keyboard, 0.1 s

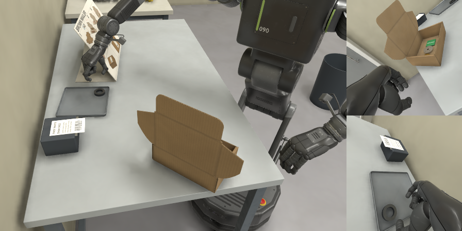R -301 665 1011, 0 100 0, -64 0 -77, 36, tips 15 12 112, 16 82 113, 6 43 74, -10 41 66, -21 39 60. L 369 613 522, -10 99 -2, 97 11 21, 21, tips 15 -29 124, 21 -65 125, 4 -65 125, -12 -66 121, -27 -68 109. Base. Camera 1551, 3 65 76, 100 -4 0

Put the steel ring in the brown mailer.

R> f14 s1 e2
